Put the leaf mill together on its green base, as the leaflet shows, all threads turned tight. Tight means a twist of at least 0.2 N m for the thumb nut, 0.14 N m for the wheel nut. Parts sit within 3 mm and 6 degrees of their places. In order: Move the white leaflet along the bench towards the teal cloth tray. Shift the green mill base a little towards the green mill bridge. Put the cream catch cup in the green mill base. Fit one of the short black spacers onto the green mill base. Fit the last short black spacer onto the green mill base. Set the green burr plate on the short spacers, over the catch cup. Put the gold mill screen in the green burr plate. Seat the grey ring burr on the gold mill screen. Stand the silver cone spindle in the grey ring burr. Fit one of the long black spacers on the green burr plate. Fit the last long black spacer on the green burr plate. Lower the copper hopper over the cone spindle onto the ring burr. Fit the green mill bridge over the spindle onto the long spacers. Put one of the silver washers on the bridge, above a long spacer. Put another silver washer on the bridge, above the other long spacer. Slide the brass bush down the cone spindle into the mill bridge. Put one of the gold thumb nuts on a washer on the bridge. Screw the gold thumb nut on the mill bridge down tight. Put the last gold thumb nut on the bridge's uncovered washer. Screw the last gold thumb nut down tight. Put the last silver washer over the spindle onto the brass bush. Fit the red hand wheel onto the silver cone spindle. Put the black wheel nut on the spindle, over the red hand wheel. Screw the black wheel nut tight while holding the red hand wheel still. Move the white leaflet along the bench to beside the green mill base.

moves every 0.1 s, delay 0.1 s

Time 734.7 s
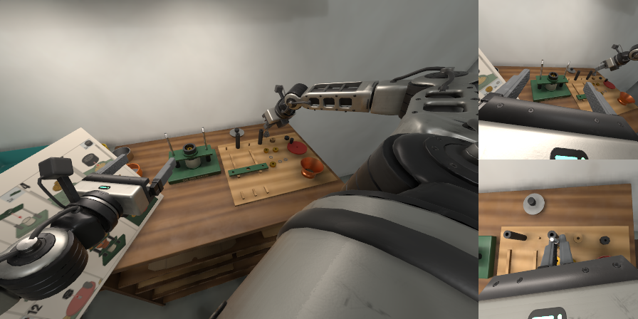C544 R527597403472582550587499549007e590532324 L448565319510517598599500490106e389538220 E456544

R460484471500491501500
R460485471500491500500
R460484471500491500500
R460484471499491500500
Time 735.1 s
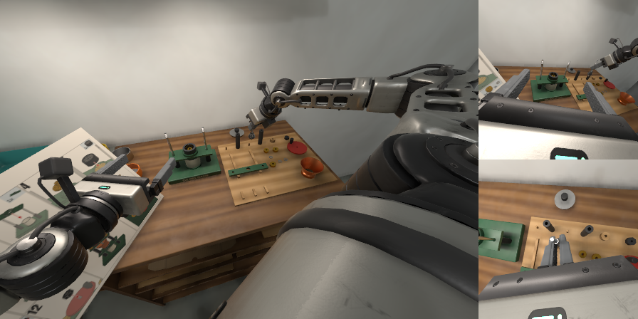C544 R510590390466582546580500560007e588531326 L448565319510517598599500490106e389538220 E456544

R460484471499491500500
R460484471500491500500
R461484471500491500500e483493513 Le500500501
R461484471500491500500e480490514
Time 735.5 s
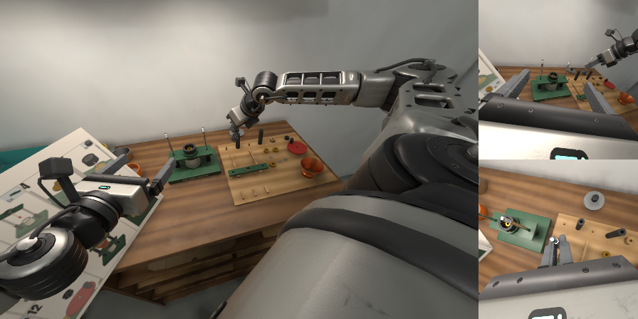C544 R492583377460582541571500571007e583530330 L448565319510517598599500490106e389538220 E456544

R461484472500491500500
R462487474500492500500
R464490478500493501500
R467494485500494501500
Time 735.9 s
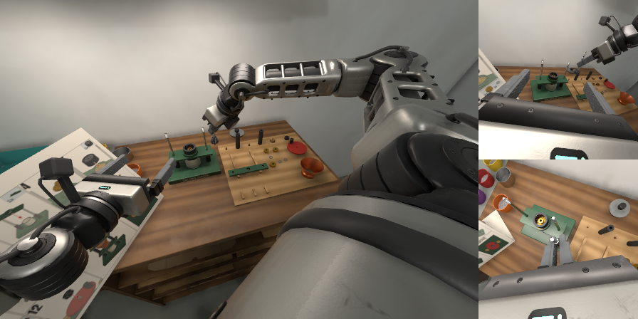C544 R475577365455582535561499579007e573526337 L448565319510517598599500490106e389538220 E456544

R470499492500495500500
R473504500500497500500
R477507506e479496507
R484507508500499501500
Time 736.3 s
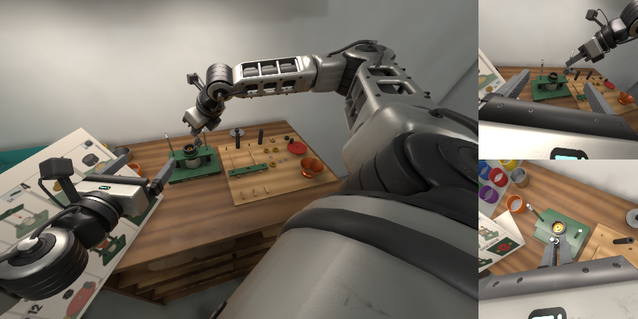C544 R462577363453582532556500583007e561525341 L448565319510517598599500490106e389538220 E456544

R489505507
R495504503500500500500
hold
hold
